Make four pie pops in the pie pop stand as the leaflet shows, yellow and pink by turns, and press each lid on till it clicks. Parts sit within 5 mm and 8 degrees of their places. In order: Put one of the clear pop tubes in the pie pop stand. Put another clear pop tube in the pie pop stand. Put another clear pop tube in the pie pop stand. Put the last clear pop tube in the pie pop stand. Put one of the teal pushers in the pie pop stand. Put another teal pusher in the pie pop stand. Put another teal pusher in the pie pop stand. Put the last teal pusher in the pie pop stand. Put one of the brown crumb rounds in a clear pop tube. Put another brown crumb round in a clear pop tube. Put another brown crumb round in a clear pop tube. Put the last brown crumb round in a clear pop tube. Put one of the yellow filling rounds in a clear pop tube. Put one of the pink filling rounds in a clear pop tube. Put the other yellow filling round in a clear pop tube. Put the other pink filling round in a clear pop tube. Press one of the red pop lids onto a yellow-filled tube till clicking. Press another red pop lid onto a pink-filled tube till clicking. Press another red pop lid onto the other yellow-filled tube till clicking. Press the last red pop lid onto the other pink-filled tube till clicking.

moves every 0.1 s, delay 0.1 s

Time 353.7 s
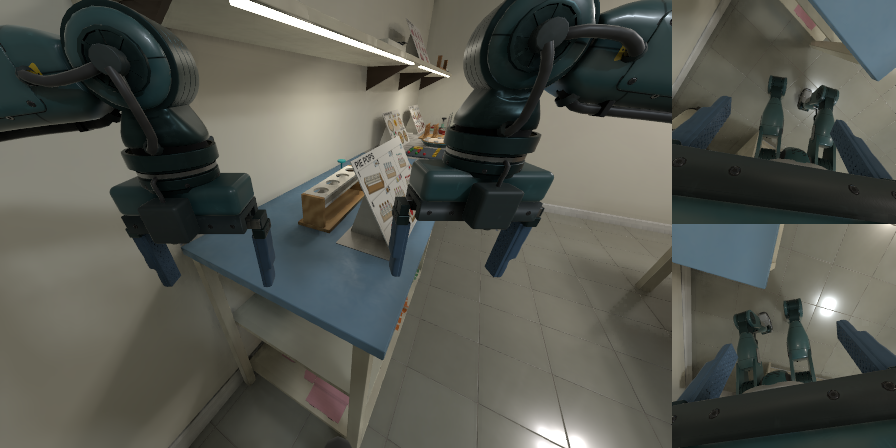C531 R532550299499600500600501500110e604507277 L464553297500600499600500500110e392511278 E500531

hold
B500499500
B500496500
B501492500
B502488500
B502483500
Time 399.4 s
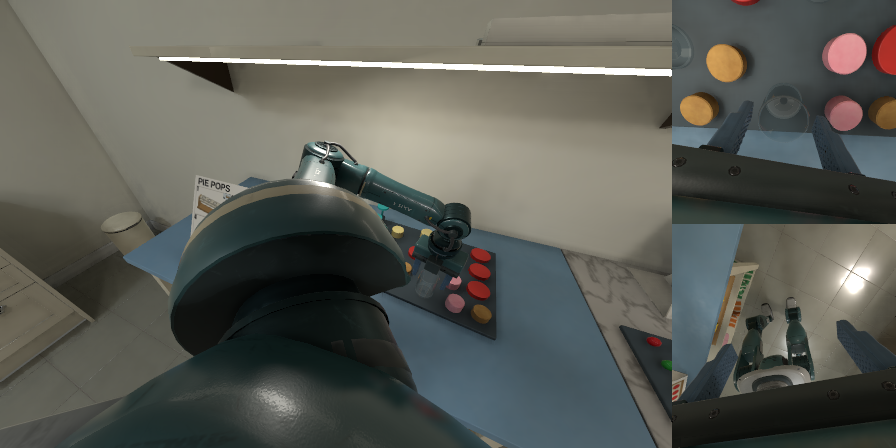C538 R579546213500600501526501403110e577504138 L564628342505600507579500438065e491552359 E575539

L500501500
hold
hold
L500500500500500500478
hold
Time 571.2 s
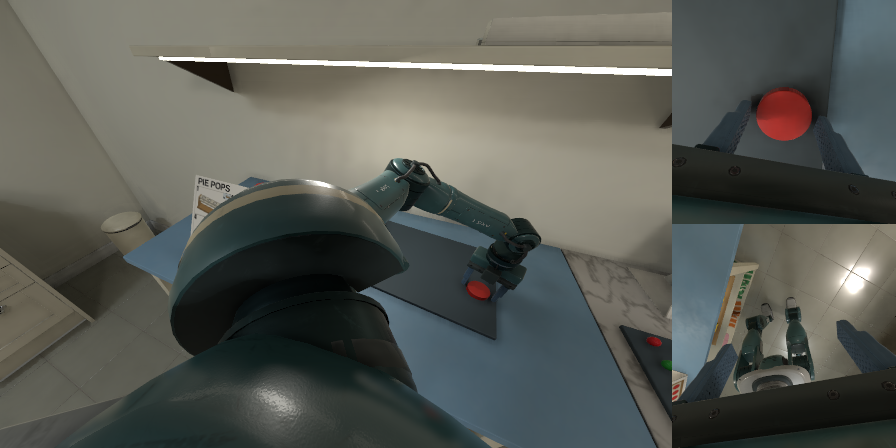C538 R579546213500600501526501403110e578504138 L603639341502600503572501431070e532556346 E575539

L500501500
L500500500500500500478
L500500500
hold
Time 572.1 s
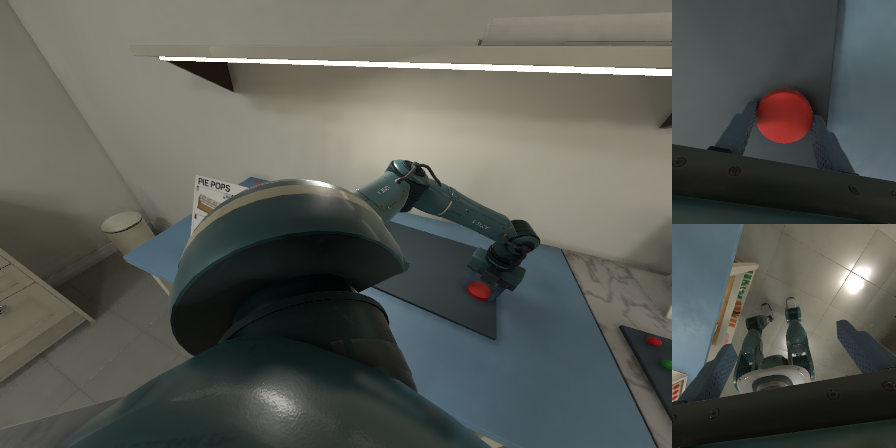C538 R579546213500600501526501403110e577504138 L602637342502600503572501431057e531556346 E575539

L484478509e481484514
L470475517500498500500e469481520
L460476524500495500500
L455479527500493500500
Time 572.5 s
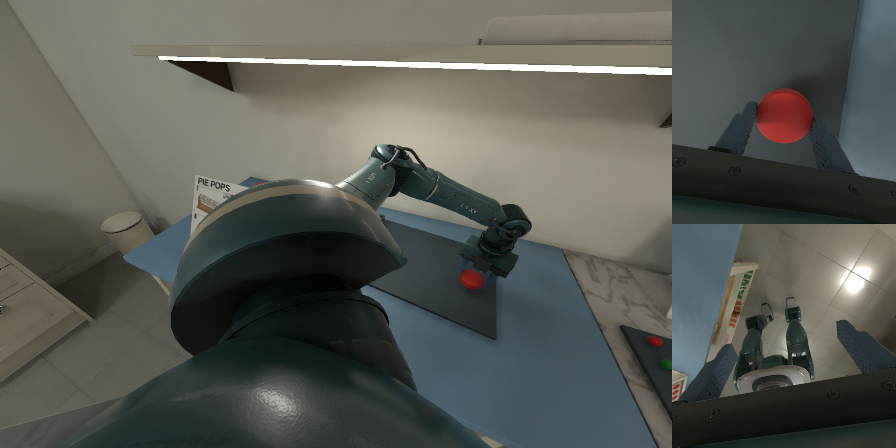C538 R579546213500600501526501403110e578504138 L592629348503600504574501433057e520550353 E575539

L452482527500492500500
L452482527500491501500
L453482528500491501500
L453482528500491501500
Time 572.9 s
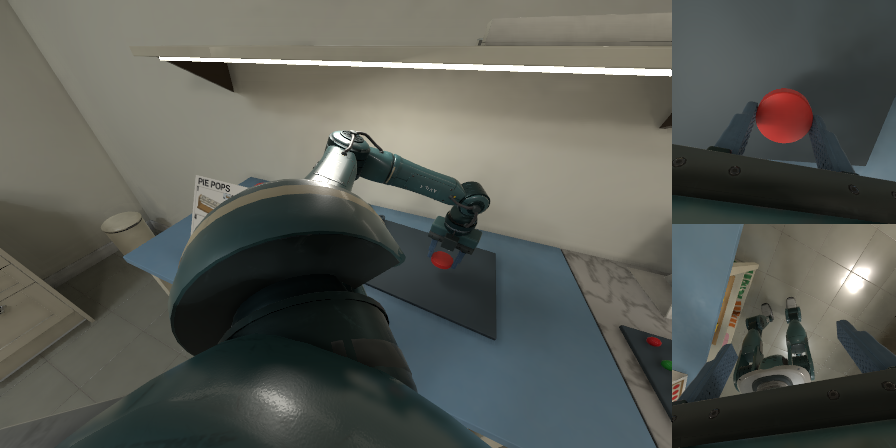C538 R579546213500600501526501403110e578504138 L572622359502600504582501443057e499546359 E575539

L453482527500491500500
L452482527500492500500
L452482528500492501500
L452482528500491501500
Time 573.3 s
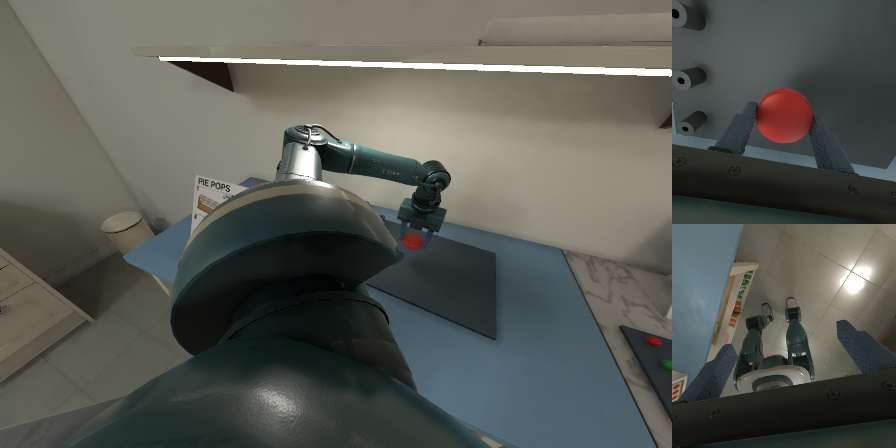C538 R579546213500600501526501403110e578504138 L553614371502600504588500453057e478544359 E575539

L452483527500491501500
L452482527500491500500
L452482527500491500500e463502486
L451482527500491501500e467505486
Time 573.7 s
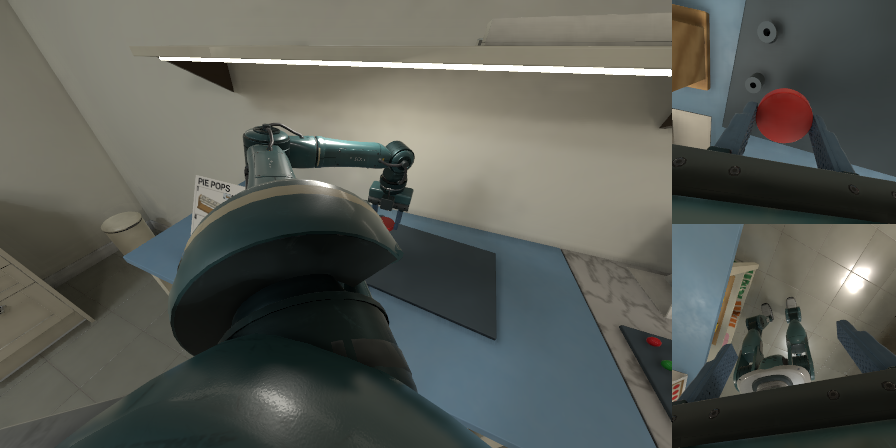C538 R579546213500600501526501403110e578504138 L530605383501600504594500466057e461543354 E575539

L452483527500492501500
L452484527500492501500
L451484528501491501500
L452485527501491501500
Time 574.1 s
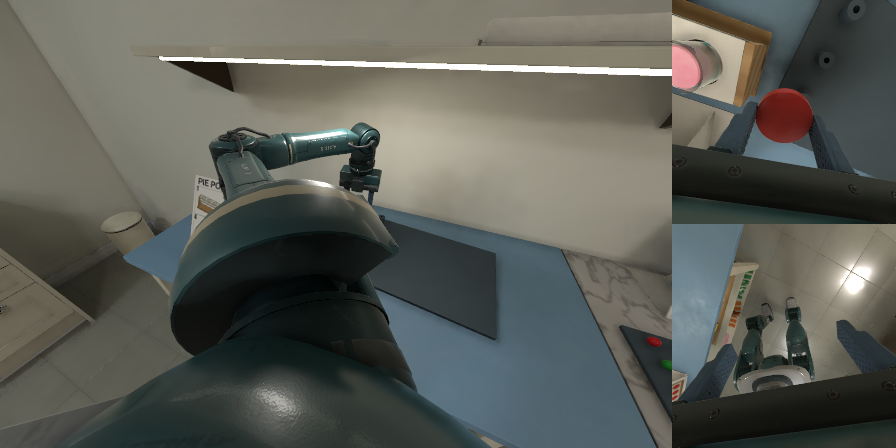C538 R579546213500600501526501403110e578504138 L513600394501600504597500476057e450545349 E575539

L454486526500492501500e485503490
L458488524500492500500
L468492518500494500500
L480495511500496501500
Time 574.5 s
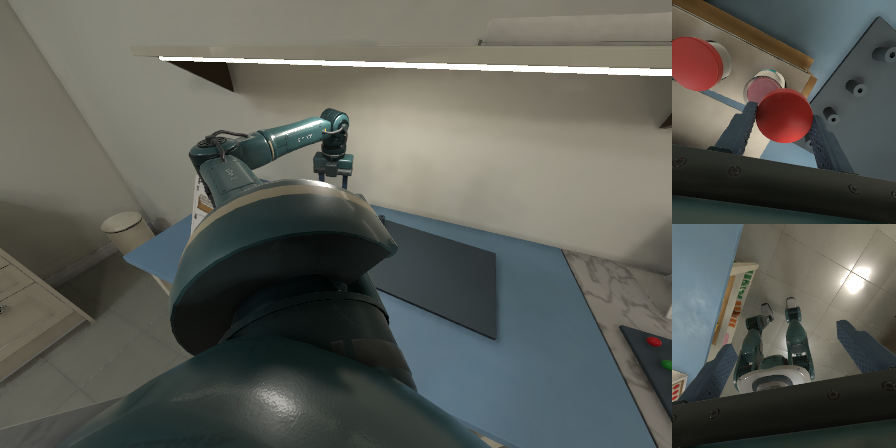C538 R579546213500600501526501403110e578504138 L496595403500600504599500487057e445545345 E575539

L491497505
hold
hold
hold
L499505499500500499500
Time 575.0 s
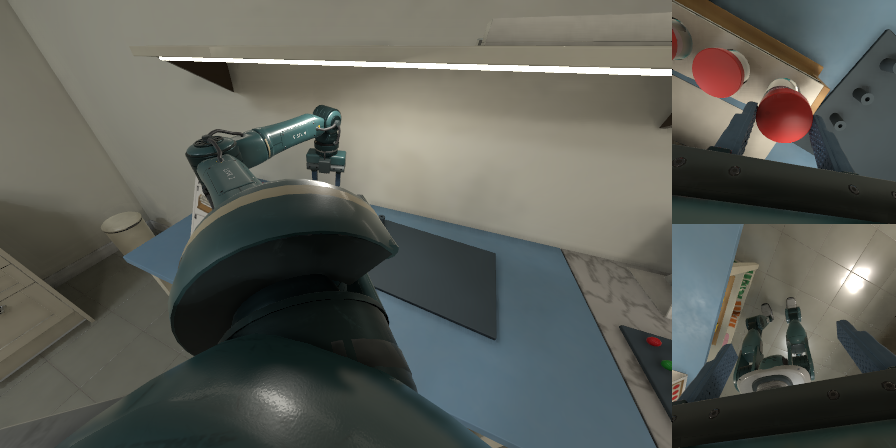C538 R579546213500600501526501403110e578504138 L493594405499600504599501488057e445545345 E575539

L497511499500500498500
L496517498500500497500
L498520498
L499519499
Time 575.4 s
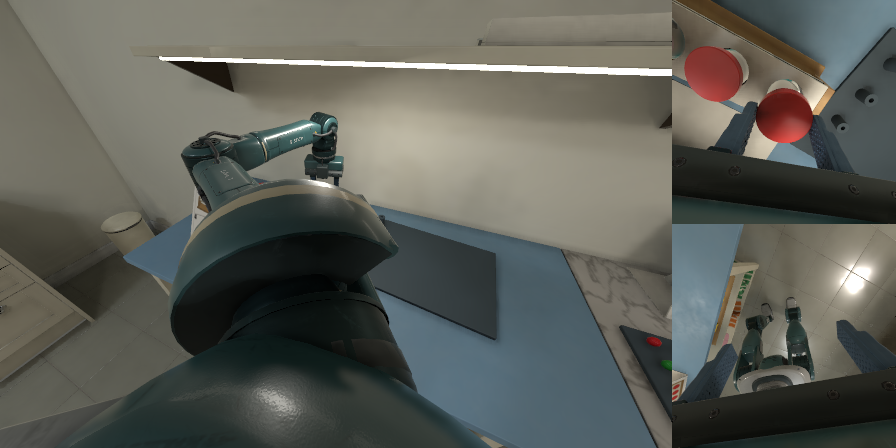C538 R579546213500600501526501403110e578504138 L492601404502600504599498488057e443546344 E575539

L499515500
L499510500
L500506500
hold
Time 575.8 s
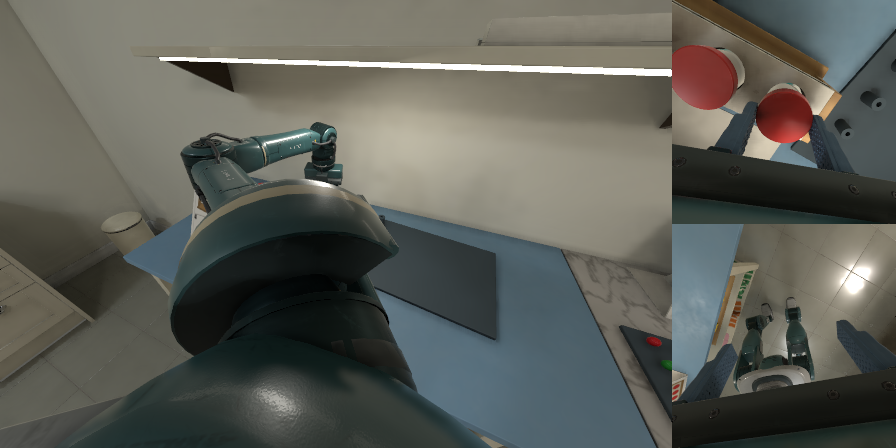C538 R579546213500600501526501403110e578504139 L492605404502600504599498489057e443546344 E575539

hold
hold
L500507500e501505501
L500511500
L500514500
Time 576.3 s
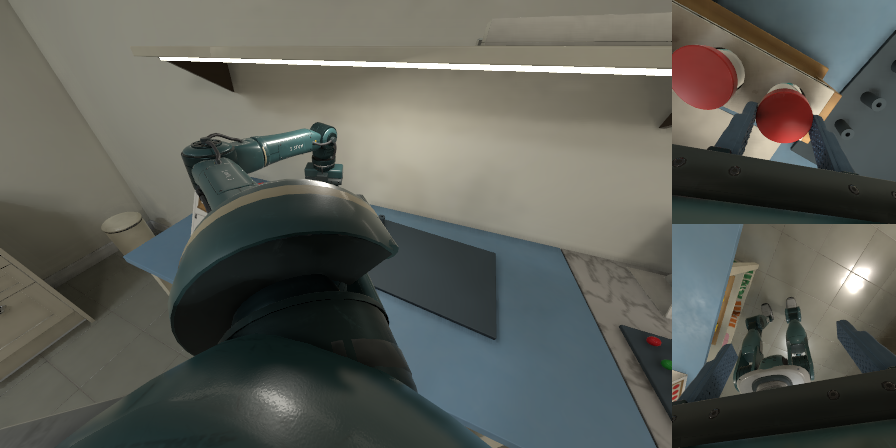C538 R579546213500600501526501403110e578504139 L492604405502600505599498489057e443546344 E575539

L499516500
L499515500498501500500
hold
hold
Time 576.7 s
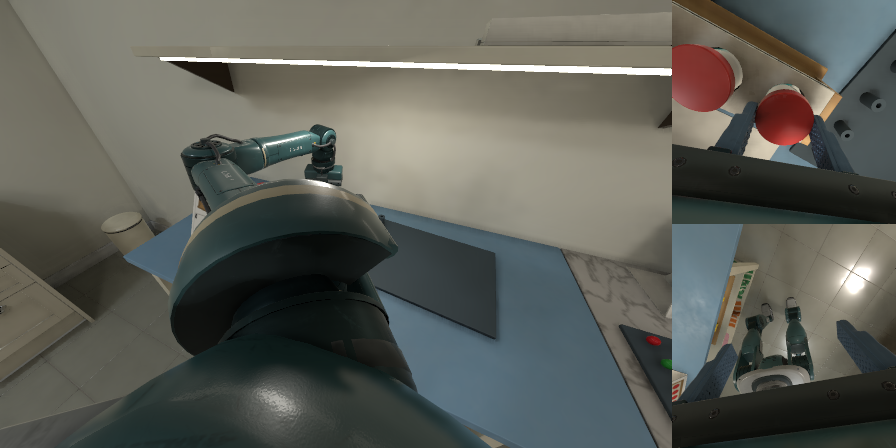C538 R579546213500600501526501403110e578504139 L492606405504600505599497489057e443546345 E575539

hold
L499505500
L499500500499501501513
L499499500
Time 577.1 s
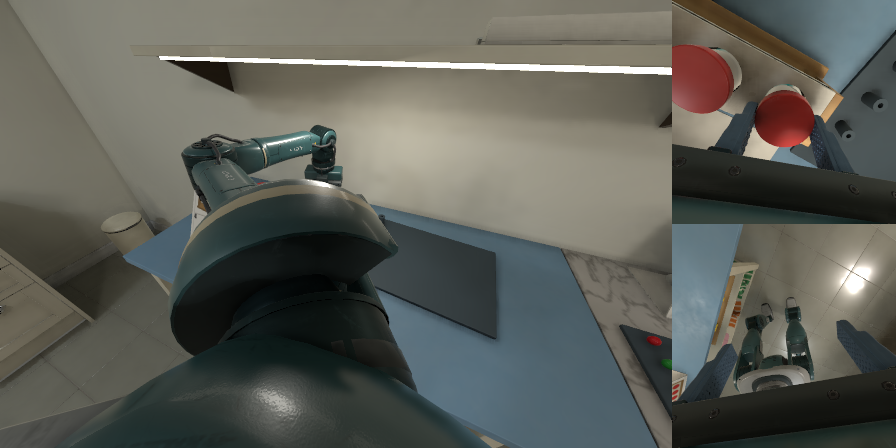C538 R579546213500600501526501403110e577504138 L492606404503600504599498488061e443546344 E575539

L500499500500500500500
hold
L500499500
L500494501
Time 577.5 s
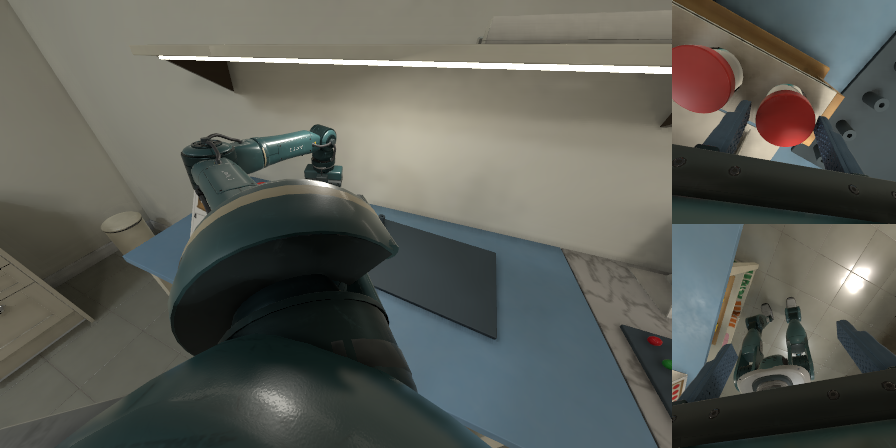C538 R579545213500600501526501403110e577504138 L492605404503600504599498488070e443546344 E575539

L500488499
L500478493
L500470485500500500510e491499493
L500470473e485503487
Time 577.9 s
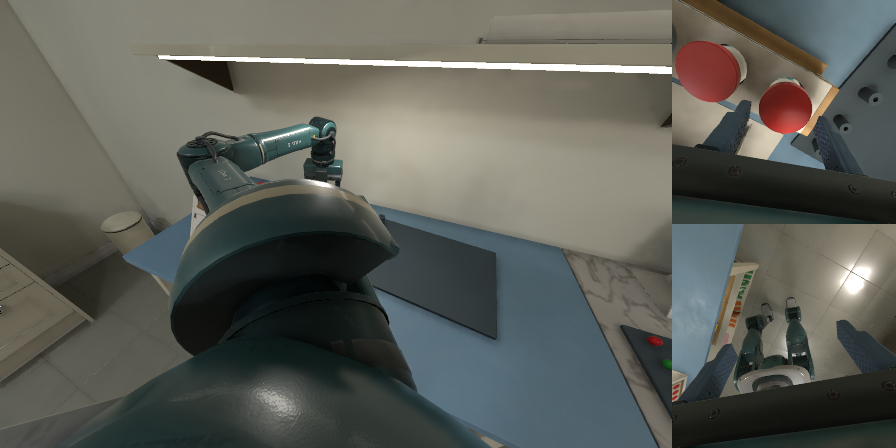C538 R579545213500600501526501403110e577504138 L492597401503600504599498488070e441545342 E575539

L500475462
L500481458
L499486461
L500490471
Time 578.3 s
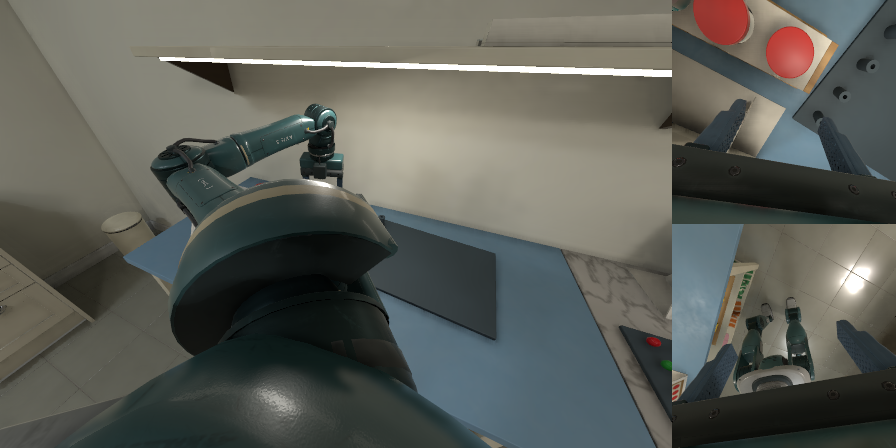C538 R579546213500600501526501403110e578504138 L491589384502600504599498488080e433546335 E575539

L500494482
L500498492
hold
hold
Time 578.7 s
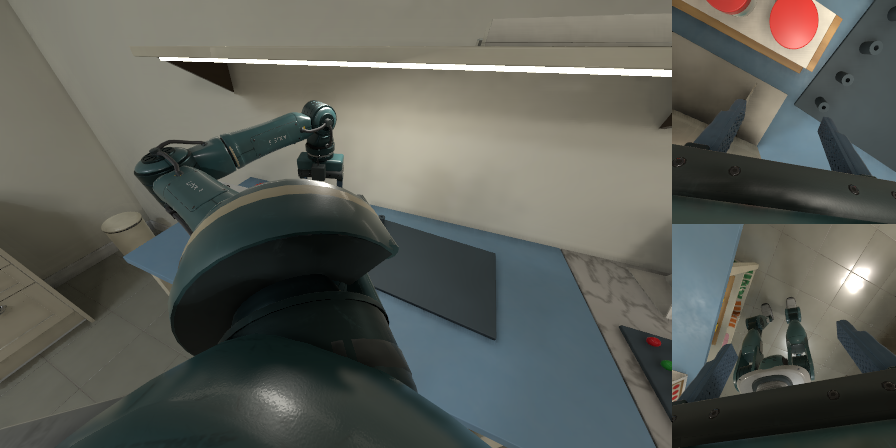C538 R579546213500600501526501403110e578504138 L491588380502600504599498488080e431546333 E575539

hold
hold
hold
hold
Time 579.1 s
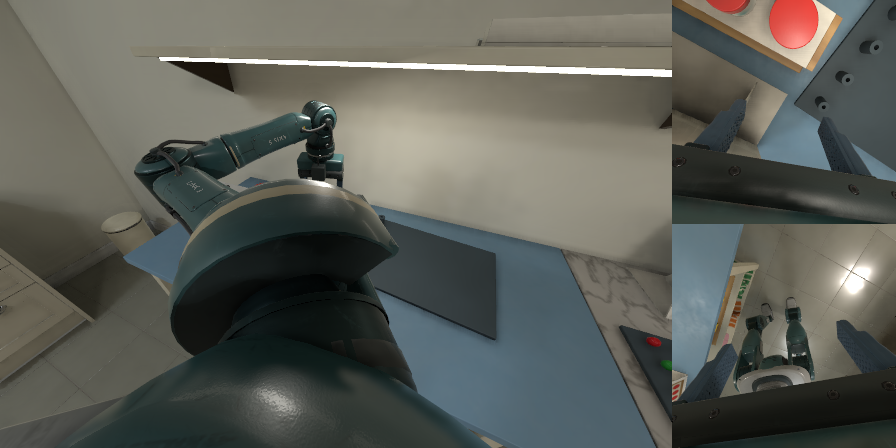C538 R579546213500600501526501403110e578504138 L491588380502600503599498488080e431546333 E575539

hold
hold
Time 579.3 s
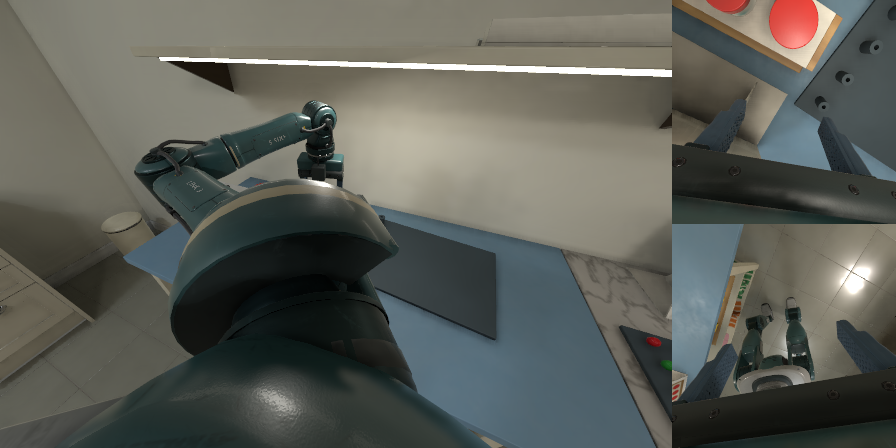C538 R579546213500600501526501403110e578504138 L491588380502600503599498488080e431546333 E575539

hold
hold
hold
hold
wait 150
done
